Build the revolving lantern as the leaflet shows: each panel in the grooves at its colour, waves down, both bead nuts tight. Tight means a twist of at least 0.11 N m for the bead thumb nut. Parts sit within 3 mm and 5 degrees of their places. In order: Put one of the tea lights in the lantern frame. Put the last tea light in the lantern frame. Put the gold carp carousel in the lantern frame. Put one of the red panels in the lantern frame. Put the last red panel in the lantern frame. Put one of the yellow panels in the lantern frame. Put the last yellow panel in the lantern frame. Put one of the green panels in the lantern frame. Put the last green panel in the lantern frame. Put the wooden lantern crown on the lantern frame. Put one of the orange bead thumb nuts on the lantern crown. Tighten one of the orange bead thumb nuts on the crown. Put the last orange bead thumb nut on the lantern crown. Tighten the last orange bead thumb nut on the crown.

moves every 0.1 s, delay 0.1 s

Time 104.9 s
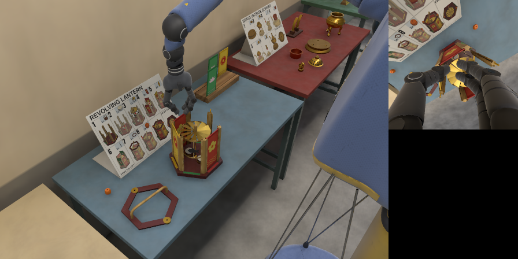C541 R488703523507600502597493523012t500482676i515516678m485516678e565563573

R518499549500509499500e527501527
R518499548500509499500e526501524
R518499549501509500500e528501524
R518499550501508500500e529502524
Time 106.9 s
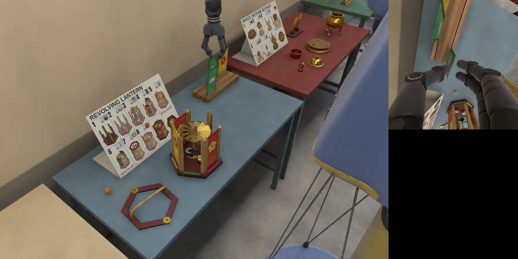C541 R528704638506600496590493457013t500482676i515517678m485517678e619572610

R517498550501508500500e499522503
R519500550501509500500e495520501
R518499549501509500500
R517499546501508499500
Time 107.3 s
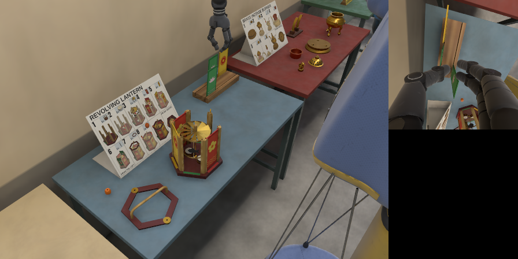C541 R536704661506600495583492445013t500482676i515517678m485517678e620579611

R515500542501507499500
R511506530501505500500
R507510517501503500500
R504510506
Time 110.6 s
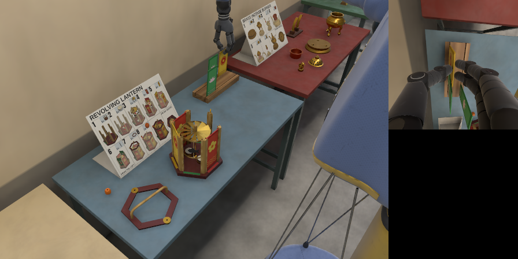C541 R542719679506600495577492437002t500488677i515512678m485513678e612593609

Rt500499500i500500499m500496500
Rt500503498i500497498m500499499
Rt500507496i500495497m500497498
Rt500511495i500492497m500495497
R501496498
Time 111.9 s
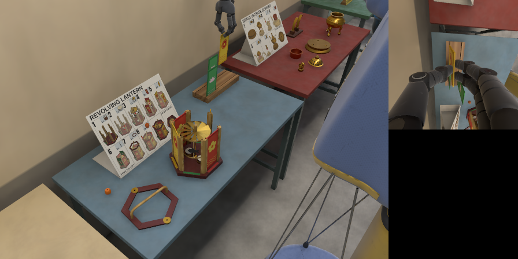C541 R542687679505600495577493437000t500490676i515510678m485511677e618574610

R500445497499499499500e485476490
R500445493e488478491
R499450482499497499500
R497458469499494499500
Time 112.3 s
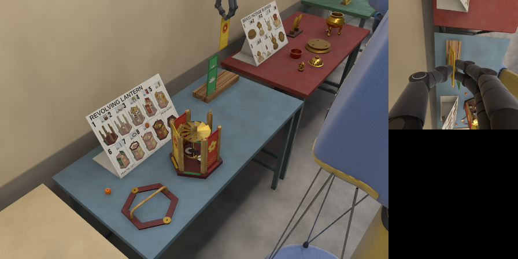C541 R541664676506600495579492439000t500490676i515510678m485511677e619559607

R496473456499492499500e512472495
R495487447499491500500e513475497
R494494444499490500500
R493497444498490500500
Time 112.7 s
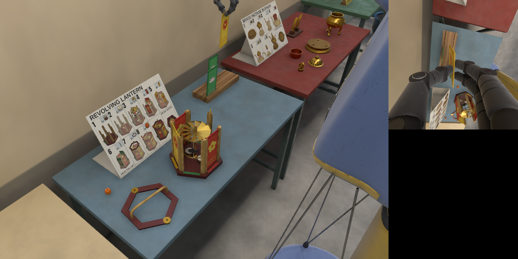C541 R539656655507600496587492451000t500490676i515510678m485511677e629547607

R492498444498490499500
R492498444498490500500
R493498443498490500500
R494497443498490500500e499495498
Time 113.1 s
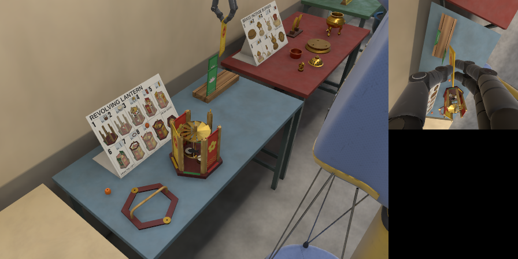C541 R536656631508600496593491465000t500490676i515510678m485511677e633544607

R493496443498490500500e496495497
R492496443498490500500e494496497
R493498444498490500500e492498497
R493498444498490500500e490498496
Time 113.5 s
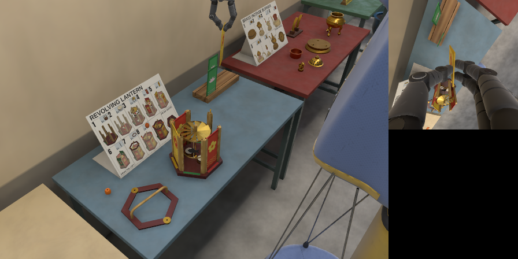C541 R533655606508600496597491480000t500490676i515510678m485511677e631540605

R492497444498490500500e488497495
R492497444498490500500
R492497443498490500500e484497494
R493497443498490500500e481484486
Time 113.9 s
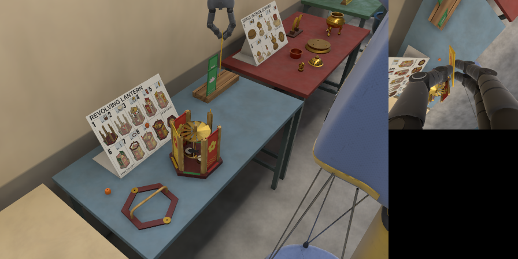C541 R530655582509600496599491495000t500490676i515510678m485511678e626537602

R493496444498490500500e480481484
R493496443498490500500e480490488
R493497444498490500500i500494498m500493497e479497490
R492498445498490500500e477498489
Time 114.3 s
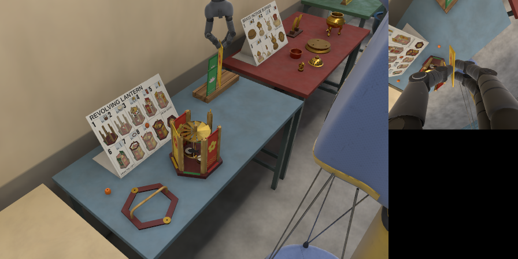C541 R527653558510599496599491511000t500490676i515510678m485511677e616530595

R492498444498490500500e476498488
R493497443498490500500e475498487
R494496444498490500500e474498486
R493498445498490500500e474500486
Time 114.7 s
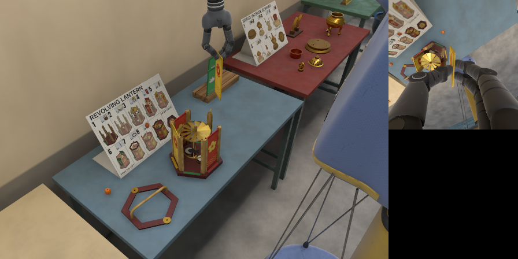C541 R524653534511599496596491526000t500490676i515510678m485511677e604528588

R494507453498491500500e473506487
R496516464498494500500e477511492
R498520480498497500500
R499520493
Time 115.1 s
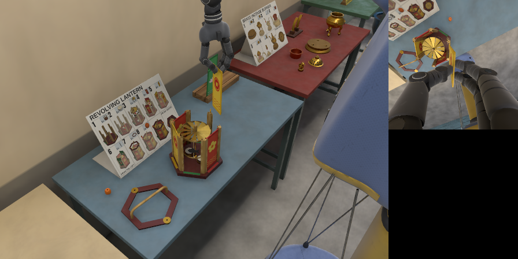C541 R522659518511599495593491536000t500490676i515510678m485511677e594531583

R501516499
R501510499
R500505498
R500502497
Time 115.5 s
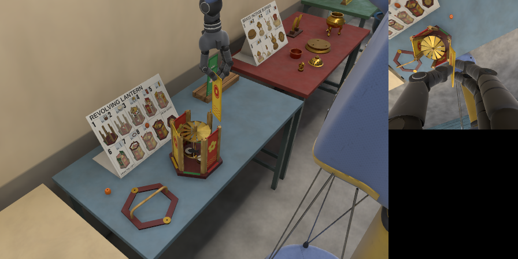C541 R522664518511599494593492536000t500490676i515510678m485511677e592535584

hold
hold
hold
hold
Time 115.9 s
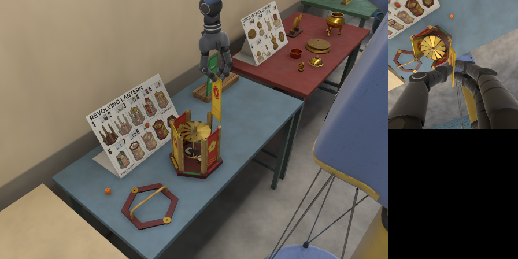C541 R521665518511599494593492536000t500490676i515510678m485511677e592535584

hold
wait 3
R500500499
hold
hold
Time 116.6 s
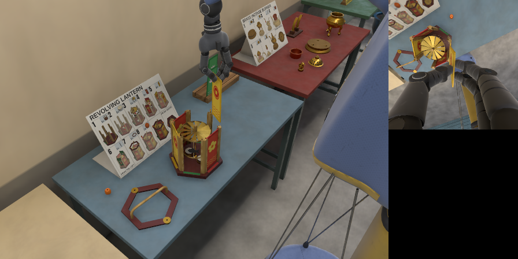C541 R521665518511599494593492536000t500490676i515510678m485511677e592535584

hold
R499500499501500500500
R498502499502500500500
R498503499
R498504499502500500500
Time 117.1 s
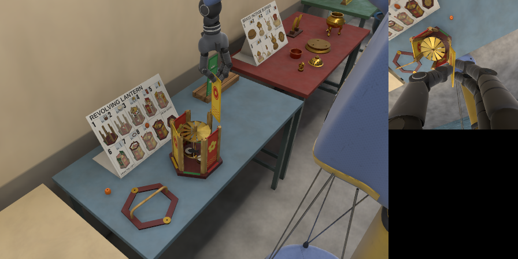C541 R521666519511599496593491536000t500490676i515510678m485511677e590535583

R498504500
R499504499501501500500
R500503499
R499502501
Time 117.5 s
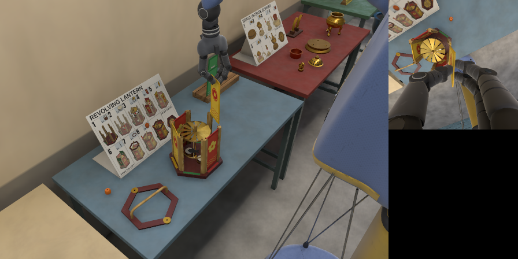C541 R520668519511599497593490535000t500490676i515510678m485511677e589536583

R498501502
R499502501
R501504498
R501504496501500500500
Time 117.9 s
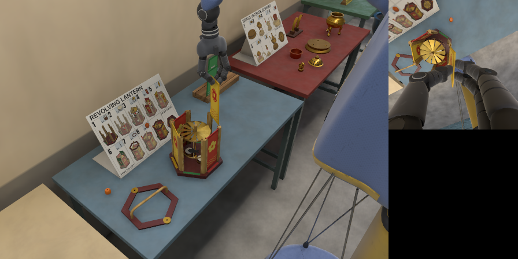C541 R520670520511599497593490535000t500490676i515510678m485510677e588538583

R501504495502500500500
R501503495
R502503495502500501500
R502503496
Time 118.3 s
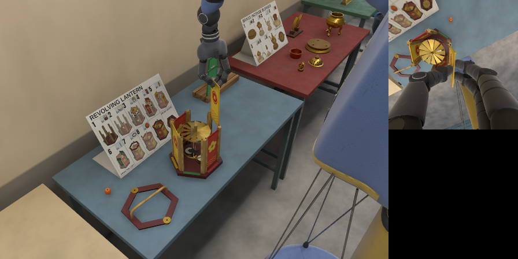C541 R520672519511599500593490535000t500490676i515510678m485510677e586538582

R501502497
hold
hold
R500500498
R501506496502500500500
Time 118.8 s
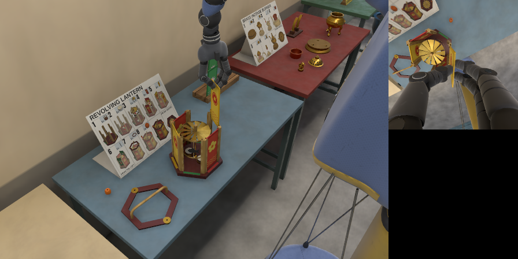C541 R520673518511599500593490535000t500490676i515510678m485510677e586539582

R502512494503500501500e491505495
R503518493503499501500e489507495
R503522493503499501500
R502529495502500501500
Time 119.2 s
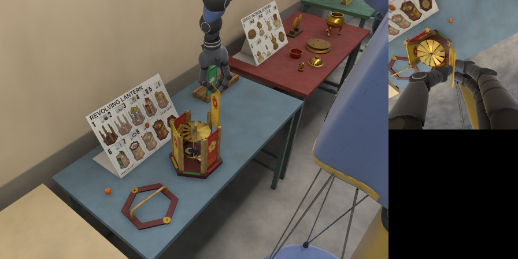C541 R521680517510599504593489535000t500490676i515510678m485510677e580542579

R501536497
R500539499
R501541499e487529500
R501540499501500501500
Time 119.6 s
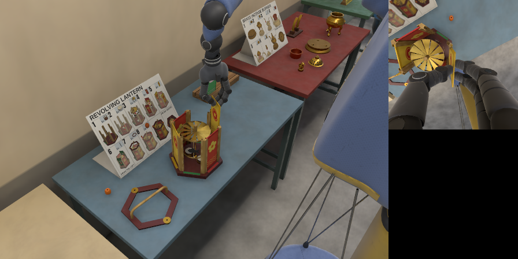C541 R521696516510599505593489535000t500490676i515510678m485510677e574554579

R500538498
R501531499
R501523499
R500516499
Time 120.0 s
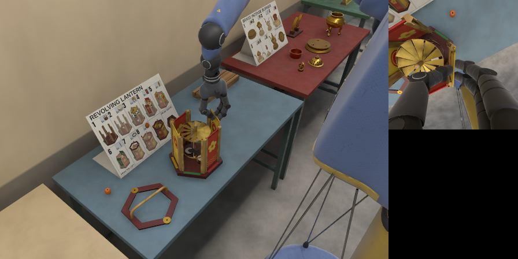C541 R521712516509599505593490535000t500489676i515510678m485510677e570565579

R500511499
R501505499
hold
hold
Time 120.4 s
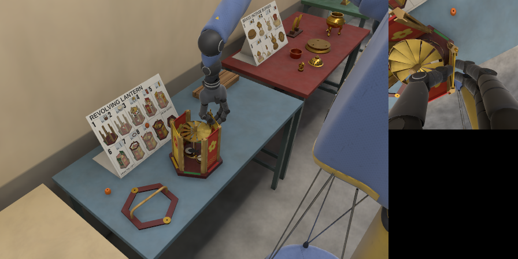C541 R521716516509599505593490535000t500490676i515510678m485510677e570567579

R500499499
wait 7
Rt500506498i500495498m500495498
Rt500502499i500498499m500499499
Rt500499500i500501500m500501500
Rt500498500i500502500m500502500
Rt500497500i500504500m500503500
Rt500496500i500504500m500504500
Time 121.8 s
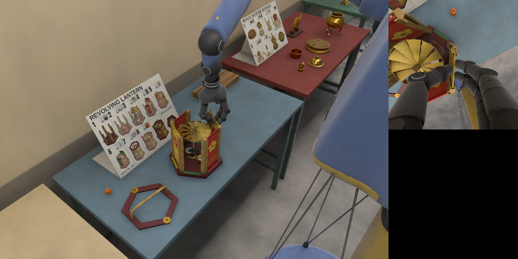C541 R521716516509599505593490535003t500487676i515512678m485513677e570567579

Rm500503500
Rt500497500i500502500
Rt500498500
Rt500498500i500501500m500501501
hold
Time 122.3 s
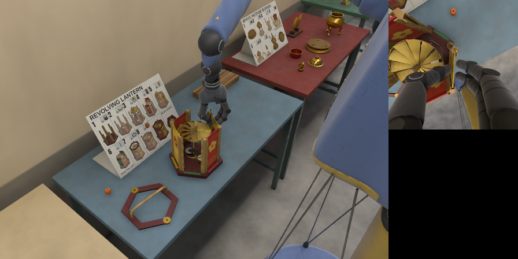C541 R521716516509599505593490535011t500483676i515516678m485516678e570567579

hold
R500491498
R501481499
R501468500
R500458503500502500500
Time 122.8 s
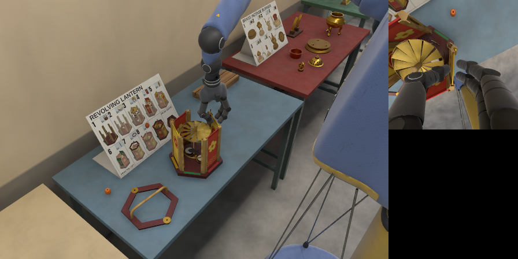C541 R522711516509599505593490535012t500482676i515516678m485516678e572562580

R500456514500505500500e522471509
R500460527500507500500e528474514
R500474539500510500500e531486520
R500488547500513500500e532497523
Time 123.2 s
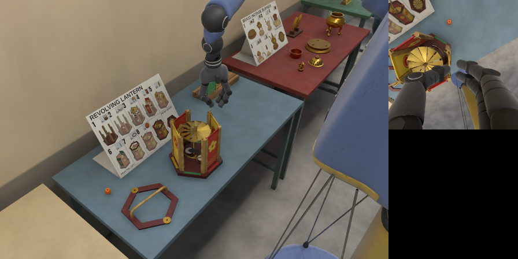C541 R522693525508600505596491527012t500482676i515516678m485516678e584551586

R501499551500514500500e530505523
R501504551500514500500e527508521
R501506550500514500500e525510519
R501506549501513501500e525510518
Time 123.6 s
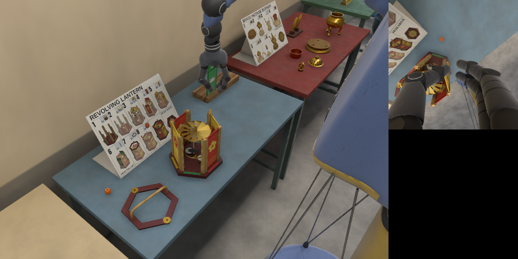C541 R522693549509600502599491506012t500482676i515516678m485516678e597553595

R502505549501513501500e523511516
R502505550500514500500e520511514
R501505550500514500500
R501505551501514501500
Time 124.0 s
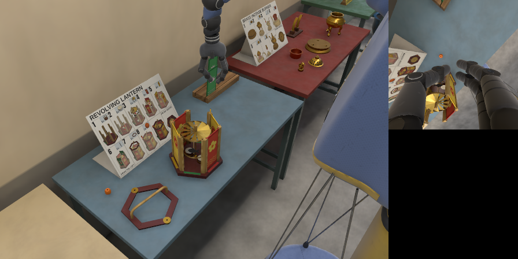C541 R522696571508600499598492485012t500482676i515516678m485516678e607557602

R501506551501514501500e519521514
R501505550501513501500t500499500i500501500e517527514
R502506550501513500500
R502505550501514500500
